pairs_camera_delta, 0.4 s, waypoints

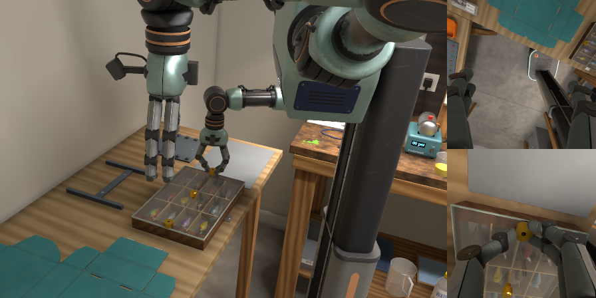R -37 63 1397, -6 90 44, 99 10 -7, 13, tips 0 -15 144, 12 16 146, -12 16 146. L -85 -4 651, -6 88 46, 3 -46 89, 126, tips 0 75 145, 12 -74 147, -12 -74 147. Base. Camera 763, 7 -88 -46

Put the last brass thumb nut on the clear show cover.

R: position x=+1 y=+3 z=+3 rotation rx=-2.3 ry=+31.2 rz=+16.1 grip=-13 thumb thumb_x=+0 thumb_y=+22 thumb_z=-11 index index_x=+0 index_y=-18 index_z=-7 middle middle_x=+0 middle_y=-20 middle_z=-8 | L: position x=+0 y=+0 z=+0 | base forward=+0 left=+0 turn_left=+0.0
